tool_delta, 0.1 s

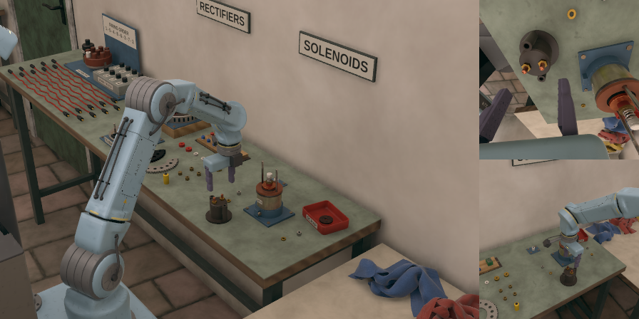R -38 962 1638, 0 100 0, 79 0 61, 64. Camera 1080, 0 48 88, 100 1 0

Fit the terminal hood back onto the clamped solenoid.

R505494516500500500500
